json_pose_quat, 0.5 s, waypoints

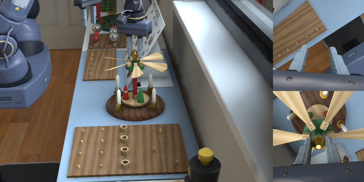R 509 -151 214, 0 1 -100, -90 44 0, 25. L 339 110 251, 0 0 -100, -65 -76 0, 40. Base. Camera 442 -1519 743, 5 90 -44, 100 -6 -1
{"right": {"position": [0.509, -0.151, 0.214], "rotation": [0.003, -0.528, 0.849, 0.002], "gripper": 0.025}, "left": {"position": [0.339, 0.110, 0.251], "rotation": [0.001, 0.939, -0.344, -0.001], "gripper": 0.040}, "base": [0.000, 0.000, 0.000]}

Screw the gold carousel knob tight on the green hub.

{"right": {"position": [0.508, -0.152, 0.215], "rotation": [-0.002, -0.435, 0.900, 0.000], "gripper": 0.040}, "left": {"position": [0.338, 0.110, 0.252], "rotation": [0.000, 0.939, -0.344, -0.001]}}
